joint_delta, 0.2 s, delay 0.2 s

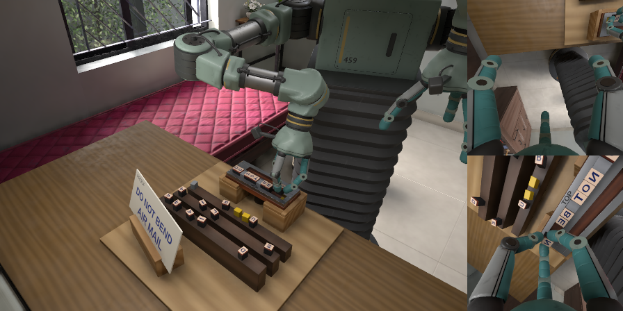R joints 85 36 -99 128 -154 110 83, 446 -155 129, 31 -11 -94, -85 40 -33, 10, tips 0 -12 147, 12 5 148, -13 6 148. L joints 115 29 -97 102 -104 111 -54, 462 112 344, 0 0 -100, 0 -100 0, 142, tips 0 82 147, 71 -41 147, -71 -41 147. Torso joints 404. Base. Camera 1075 -82 659, -78 -24 -58, -30 95 0

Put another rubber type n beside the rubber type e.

R494500498497496495501490t500500500i492499497m507499498 B500500500
